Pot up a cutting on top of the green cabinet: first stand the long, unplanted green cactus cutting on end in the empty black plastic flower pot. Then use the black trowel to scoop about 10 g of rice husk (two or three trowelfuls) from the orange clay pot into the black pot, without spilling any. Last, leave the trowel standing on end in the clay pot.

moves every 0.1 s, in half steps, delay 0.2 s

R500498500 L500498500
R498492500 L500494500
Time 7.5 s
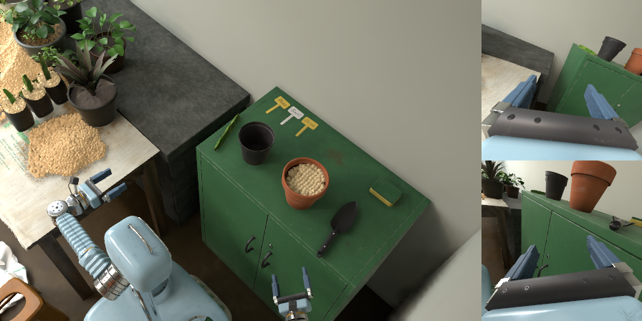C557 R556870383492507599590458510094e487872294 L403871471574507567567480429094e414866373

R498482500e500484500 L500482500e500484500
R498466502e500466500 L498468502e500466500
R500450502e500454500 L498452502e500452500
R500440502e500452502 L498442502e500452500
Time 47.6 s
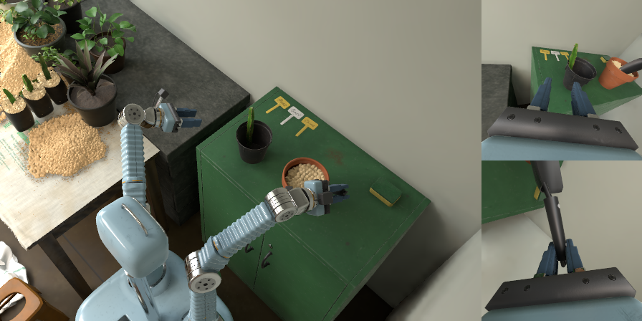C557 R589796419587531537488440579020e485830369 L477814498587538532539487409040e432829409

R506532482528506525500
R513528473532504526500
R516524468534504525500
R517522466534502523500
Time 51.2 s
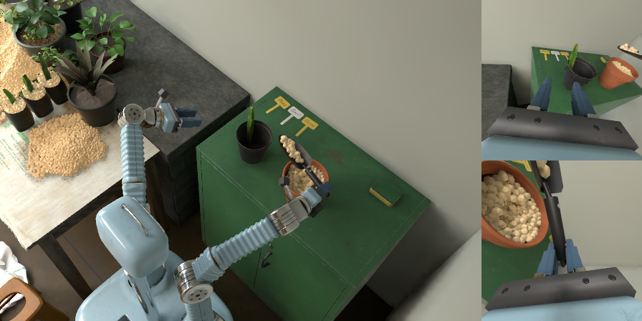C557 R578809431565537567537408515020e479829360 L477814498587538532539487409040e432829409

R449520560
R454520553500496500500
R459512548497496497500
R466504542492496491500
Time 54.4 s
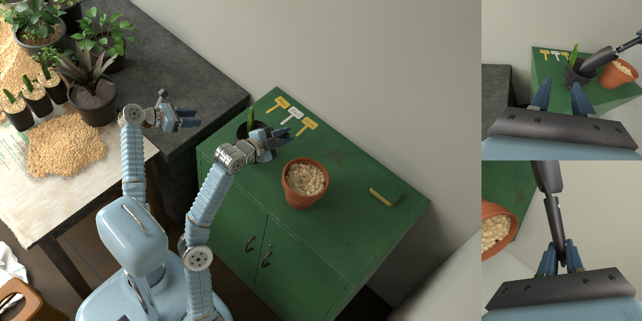C557 R550790466578523558469434568020e479838387 L477814498587538532539487409040e432829409

R535478452513502514500
R554472425518504519500 L501496496
R561470413518506519500
R569476403515506515500
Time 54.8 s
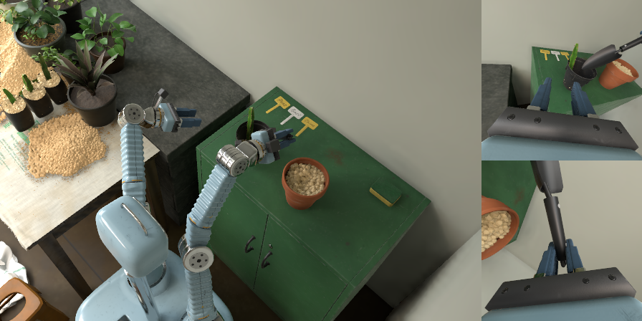C557 R553789462578523558472431566020e481837385 L477814498587537532539487409040e432829409

R573484401510506510500
R573490401506508507500
R575492400503508505500
R574494398503508505500
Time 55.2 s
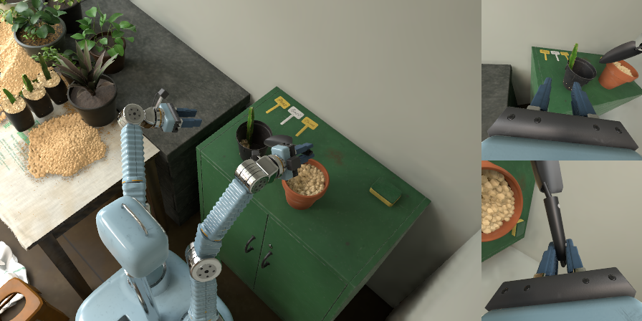C557 R566784445578526558482422560020e486832376 L477814498587538532539487409040e432829409

R575496400503508505500
R572498399501508504500
R573500401501508504500
R573502403500508502500
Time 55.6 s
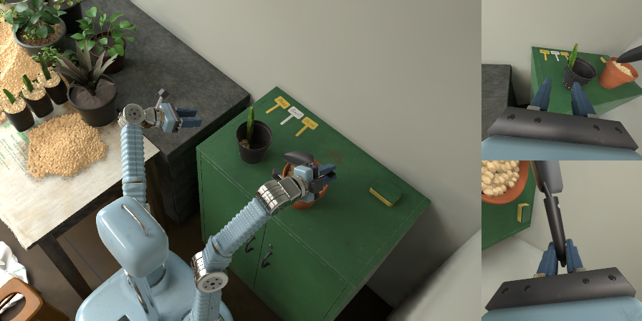C557 R581784426579528554488420559020e492830368 L477814498587538532539487409040e432829409

R567506412496508501500
R539514451487508495500
R505524497477506489500
R477528536472504485500
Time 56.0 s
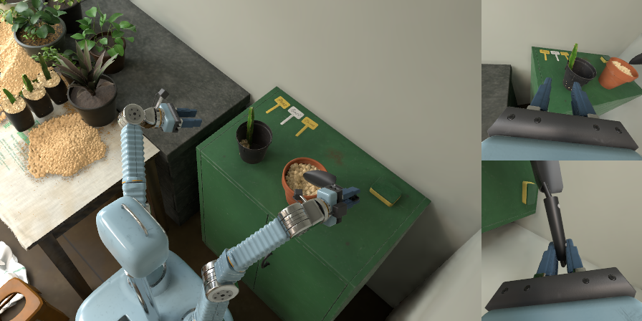C557 R595785407581530550492420560020e499829360 L477814498587538532539487409040e432829409

R466530550472504485500
R465530555475504489500
R464530553478504490500
R469530547483504496500
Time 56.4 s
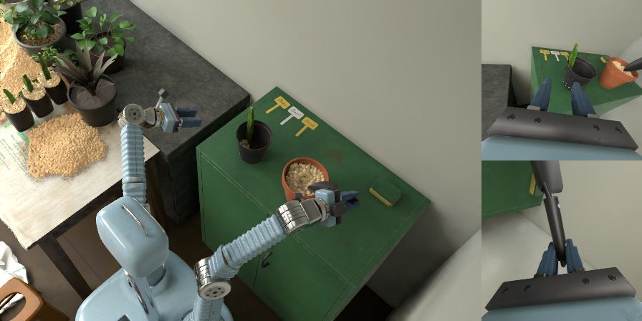C557 R594791411585530542488432572020e492829364 L477814498587538532539487409040e432829409

R472532541489504498500
R485534524502506508500
R493536508514506516500
R506532489523506524500
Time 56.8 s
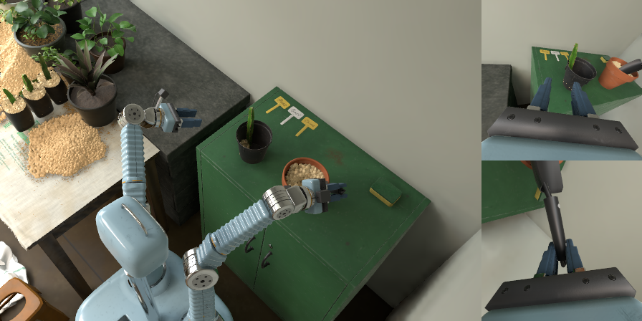C557 R588797420588531536488442580020e483831371 L477814498587538532539487409040e432829409

R511528477530506526500
R516522468534504525500
R517520466534504525500
R517520466534502523500
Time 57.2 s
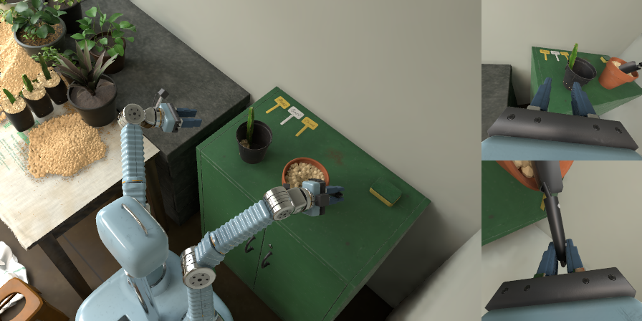C557 R589804420585538537499431573020e482831371 L477814498587538532539487409040e432829409

R519522465534502523500
R519526465535500521500
R517530466535500521500
R514532468537500521500e500494461
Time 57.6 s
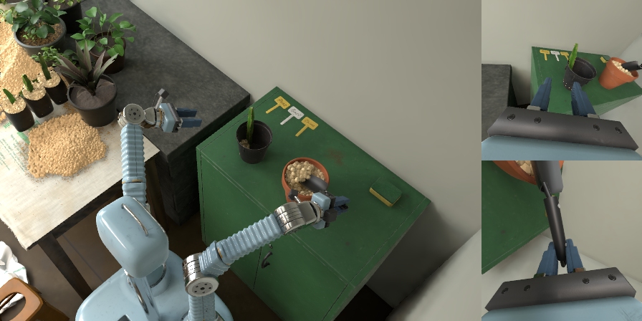C557 R592809414579542545513418555020e484829364 L477814498587538532539487409040e432829409

R511532475536500523500
R508532482535500521500
R504530489535500521500
R498528500535500521500
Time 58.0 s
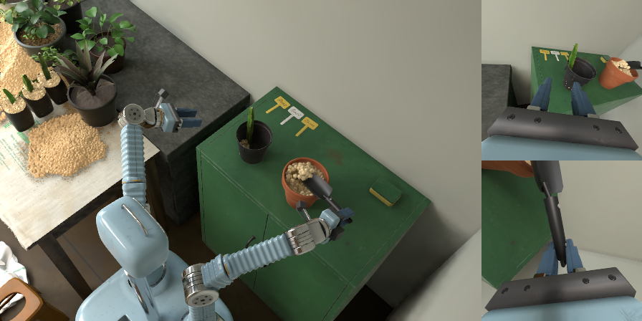C557 R596815408573541555526409534020e485828356 L477814498587538532539487409040e432829409

R490526512535500521500
R486524519530500518500
R485516517523500513500
R490508512512500508500
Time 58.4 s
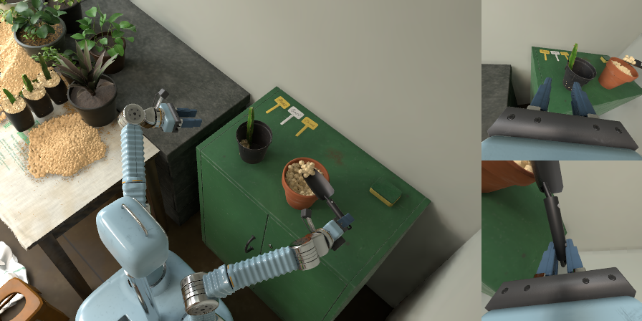C557 R596822408567537564539409512020e484827350 L477814498587538532539487409040e432829409

hold
hold
hold
hold
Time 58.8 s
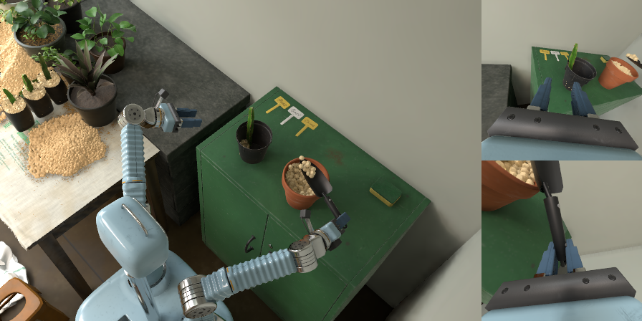C557 R594824411565534568545411502020e483827349 L477814498587538532539487409040e432829409

hold
hold
hold
R491482506497500497500
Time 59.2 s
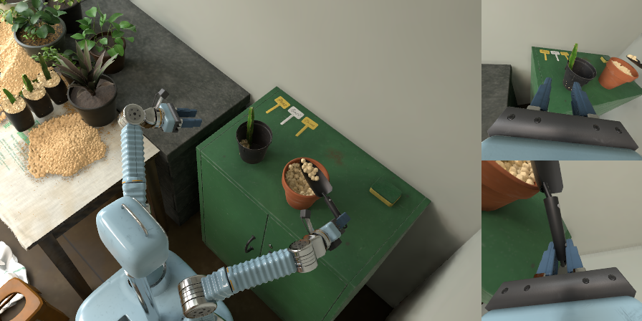C557 R594824411565535568545411503020e483827349 L477814498587538532539487409040e432829409

R483468516492498493500
R475452528486498493500
R469444535486498491500
R461444545488496492500
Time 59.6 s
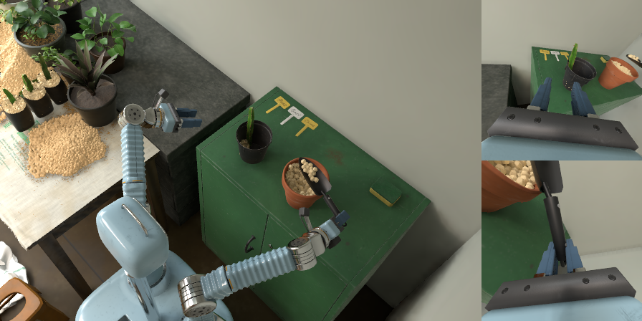C557 R593822412565535567543410505020e482827350 L477814498587538532539487409040e432829409

R454454553495496495500e490506539
R450464562497496497500e486506542
R445472567498494498500e482508539
R443484569
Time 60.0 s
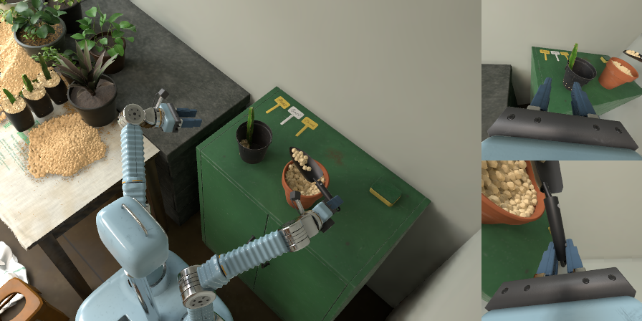C557 R586812420566537566539409513020e482828357 L477814498587538532539487409040e432829409

R441496570500494500500
R443508569
R446516565500494500500
R449522560500494500500
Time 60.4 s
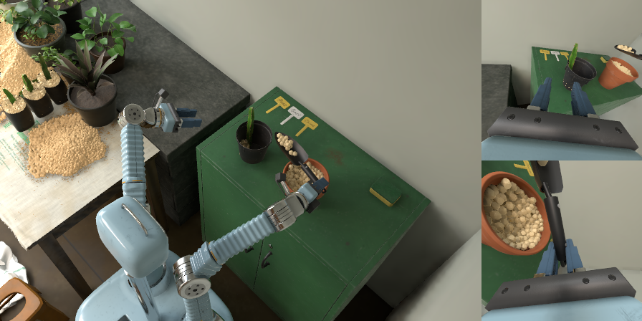C557 R575809434564538567537409515020e477830364 L477814498587538532539487409040e432829409

R454520553500494498500
R461512547497496495500
R466502542492496491500
R479482525484498483500
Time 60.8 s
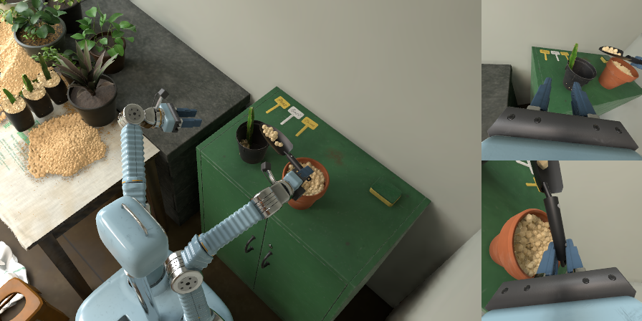C557 R566814446562537569536408517020e471832368 L477814498587538532539487409040e432829409

R490466510479498476500
R495456505473498471500
R493452508473498469500
R488452511475498469500
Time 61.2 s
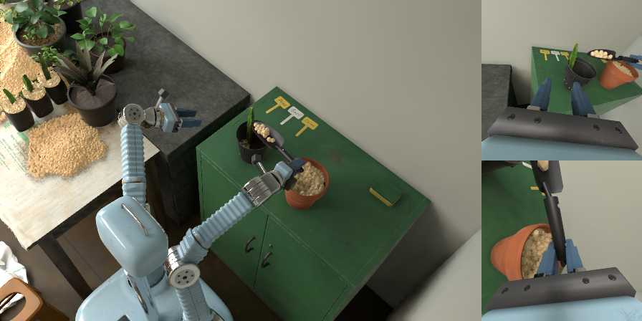C557 R561812452565537567526407527020e470834373 L477814498587538532539487409040e432829409

R486454513475498471500
R483456518475498471500
R482456520475496469500
R478458523477494468500
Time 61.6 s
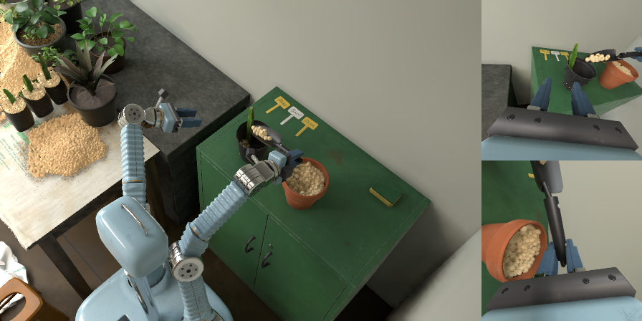C557 R559803455571535561507410544020e473835379 L477814498587538532539487409040e432829409

R477460525477492468500
R476464530477492468500
R474466530477492468500
R473472528480494474500
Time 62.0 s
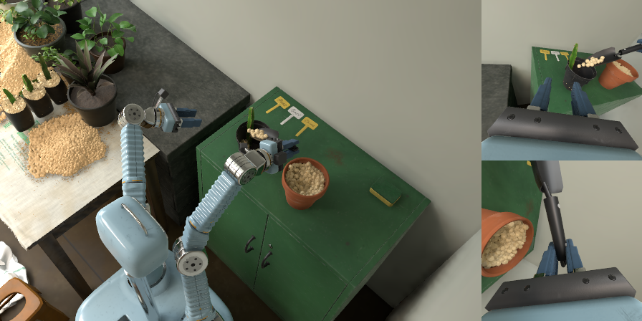C557 R555796460576530558487420558020e476836384 L477814498587538532539487409040e432829409

R478478521486494481500
R486486511492496490500
hold
R500496498500500498500
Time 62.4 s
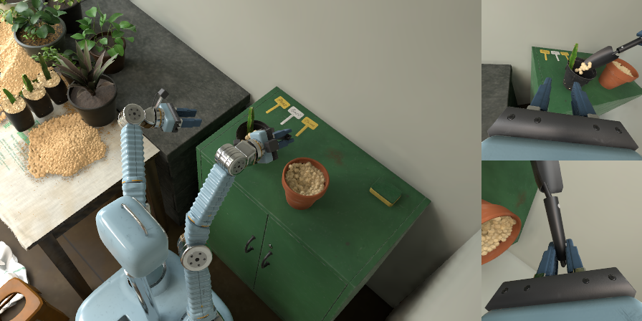C557 R550791466578524557471433568020e479838388 L477814498587538532539487409040e432829409

hold
hold
hold
hold
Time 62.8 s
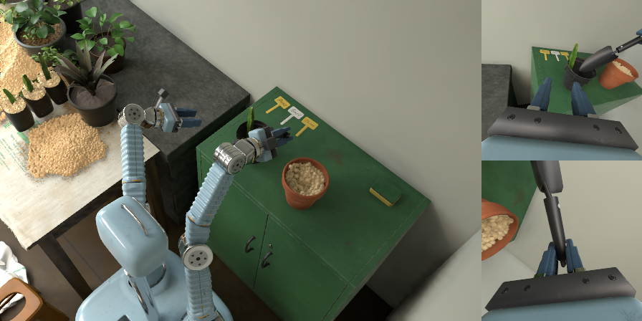C557 R550790466579523558469435569020e479838388 L477814498587538532539487409040e432829409

hold
hold
hold
hold
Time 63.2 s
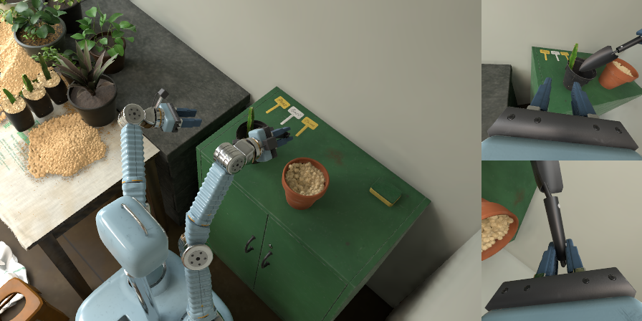C557 R550790466579523558469434569020e479838388 L477814498587538532539487409040e432829409

hold
R515488476508502507500
R531478453513502512500
R552472426518504517500
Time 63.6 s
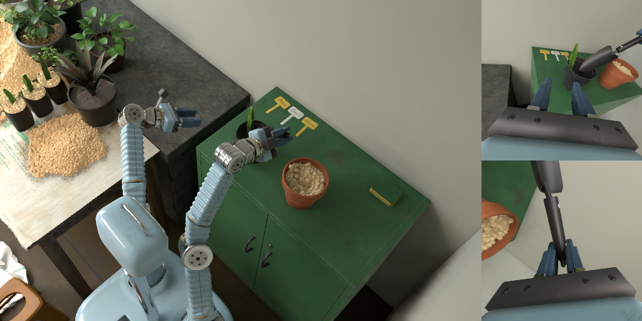C557 R550790466579523558469434569020e479838388 L477814498587538532539487409040e432829409

R561472413518504519500
R570476405516506517500
R573484401511508512500
R573490401506508507500
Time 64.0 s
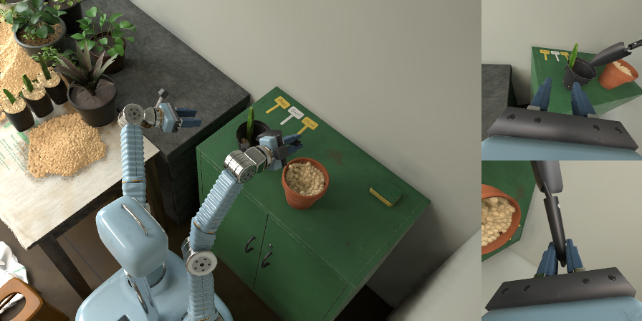C557 R558786455577525558477425562020e483835382 L477814498587537532539487409040e432829409

R573492401503508505500
R575494400503508505500
R573496403503508505500
R573498401501508504500
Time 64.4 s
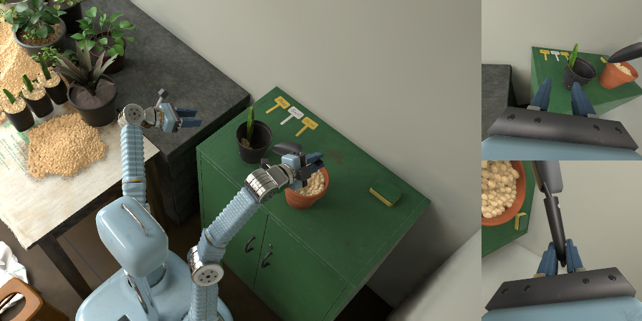C557 R573784436578527556485421559020e488831373 L477814498587537532539487409040e432829409

R571500401501508504500
R571502403500508502500
R565504412498508500500
R542512446489506494500
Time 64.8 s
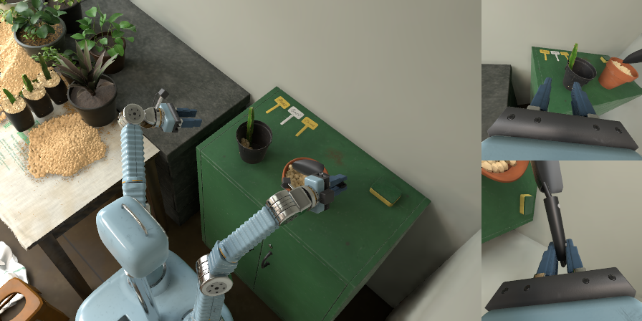C557 R587784417580529552490420559020e495829365 L477814498587538532539487409040e432829409

R514522487479506490500
R485528528472504485500
R469530547472504485500
R462530553473504487500
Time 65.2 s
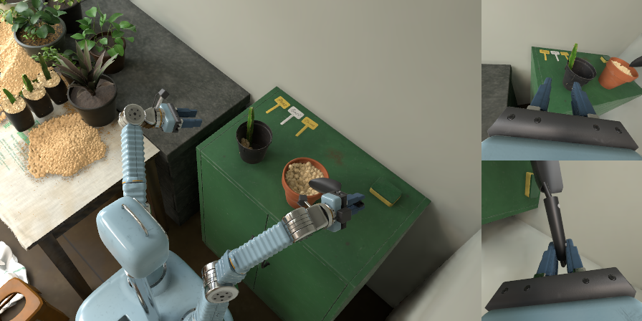C557 R597787406583530547491424565020e497828361 L477814498587538532539487409040e432829409

R462528553476504491500
R468528550478504492500
R471530547482504494500
R476532540489504498500
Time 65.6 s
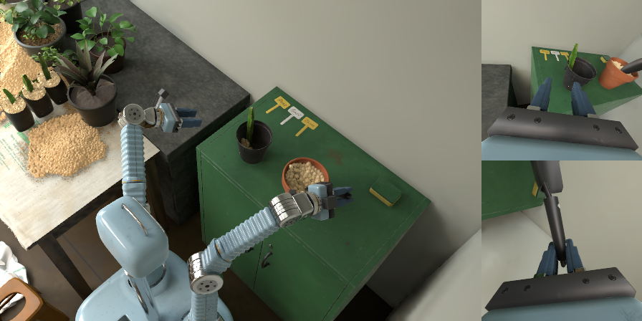C557 R591793416587530539487438578020e487830368 L477814498587538532539487409040e432829409

R482532528497506505500
R493530508511506514500
R505526487523506522500
R514520470532506526500
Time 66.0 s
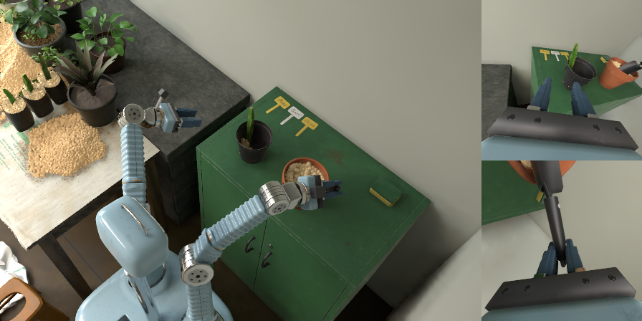C557 R586800424589532534488445583020e480832375 L477814498587538532539487409040e432829409

R517516466534504525500
R519514465534504523500e515492476
R519516463534502523500e513492473
R519518463534502523500
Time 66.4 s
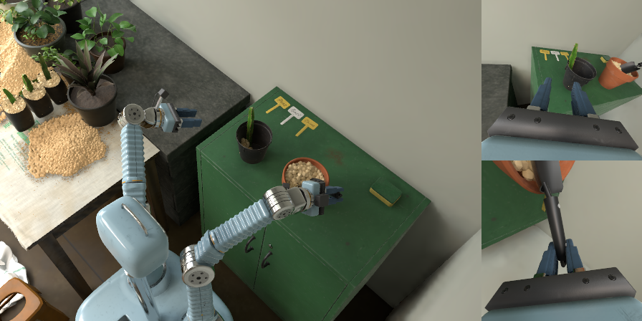C557 R588805420585539537501430572020e482831372 L477814498587538532539487409040e432829409

R519522463536500523500
R519526465535500521500
R518530468535500521500
R514532470535500521500
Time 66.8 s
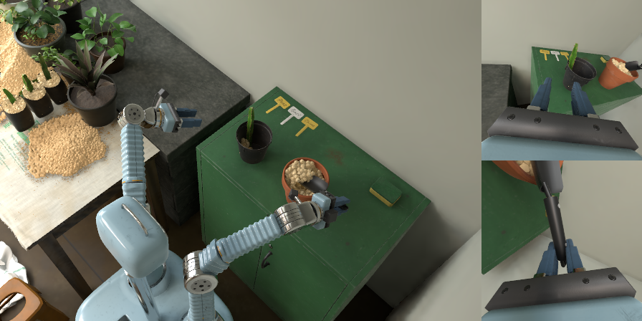C557 R592809413579542545514417554020e484829366 L477814498587538532539487409040e432829409

R511532475535500521500
R506530482535500521500
R502528491535500521500
R496528501535500521500
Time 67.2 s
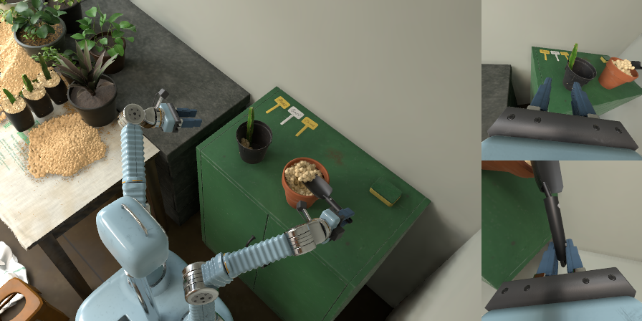C557 R596815408573541555526409534020e484828357 L477814498587538532539487409040e432829409

R490528512533500520500
R486522519528500516500
R486516519523500513500
R490508512514500507500
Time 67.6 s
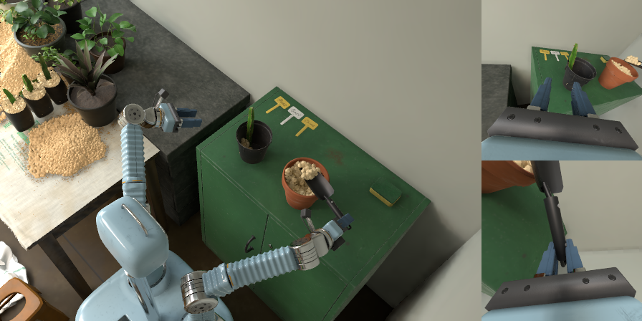C557 R596822408567537564539409512020e484827351 L477814498587538532539487409040e432829409

hold
hold
hold
R491482506495500497500
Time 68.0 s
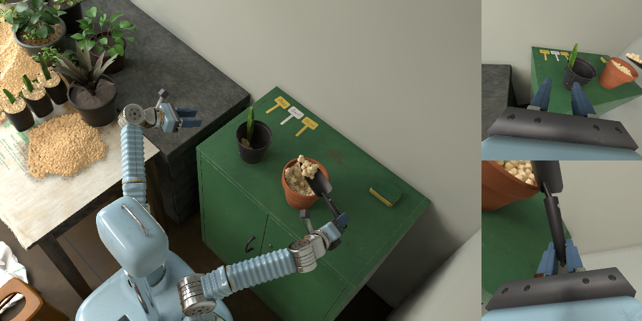C557 R594824411565534568544410502020e482827350 L477814498587538532539487409040e432829409

R484466514491498496500
R475450526486498493500
R470444533486498491500e496504540
R461446545490496492500e493506542
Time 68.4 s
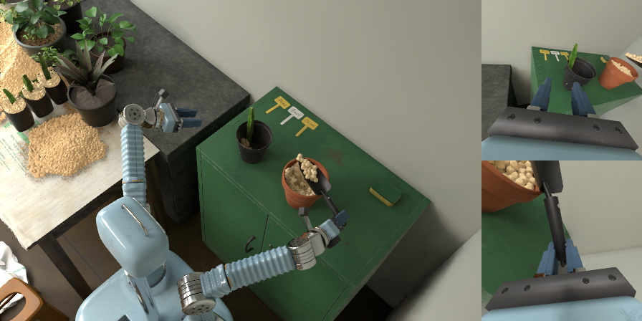C557 R593822412565535567543410505020e482827351 L477814498587538532539487409040e432829409

R454456555495496495500
R450464562497494497500
R447472567
R443484567500494498500
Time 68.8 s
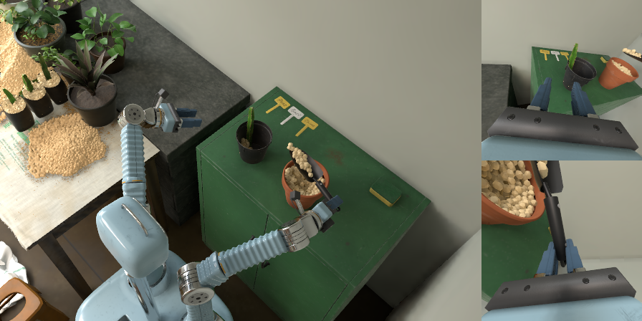C557 R586812421566537566539409513020e481828359 L477814498587538532539487409040e432829409

R441496570500494500500
R443508569500494500500
R447516567500496500500
R449522560500496500500
